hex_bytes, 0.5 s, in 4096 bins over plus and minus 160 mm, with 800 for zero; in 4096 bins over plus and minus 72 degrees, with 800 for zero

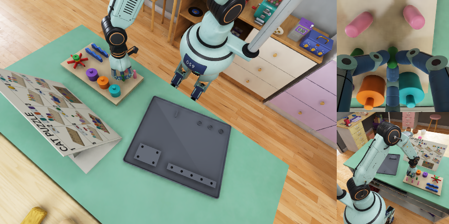R -135 628 469, -1 100 1, 30 2 -95, 10, tips 0 -13 144, 10 6 144, -11 6 144. Base. Camera 688, 13 90 42, 99 -14 0

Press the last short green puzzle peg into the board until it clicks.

801802897800800800FFF800800800800800800800800800800800800
